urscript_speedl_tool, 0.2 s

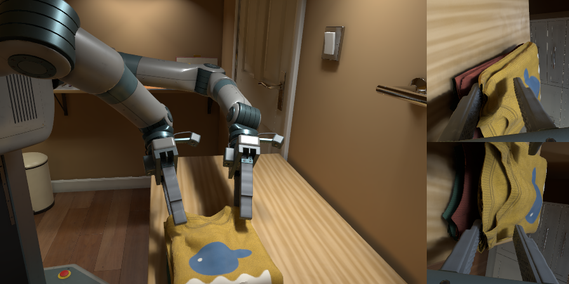R -57 364 528, 30 61 -74, 11 -79 -61, 48. L 72 362 550, -4 61 -79, 11 -79 -61, 49. Base. Camera 1215, 1 34 94, 100 -3 0

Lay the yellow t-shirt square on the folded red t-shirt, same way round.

speedl(in_tool([0.001, 0.009, -0.019, 0.00, 0.00, 0.00]), a=5) # right
rq_move(144) # right
speedl(in_tool([-0.003, 0.009, -0.016, 0.00, -0.01, -0.01]), a=5) # left
rq_move(144) # left
set_base([0.000, 0.000, 0.00])
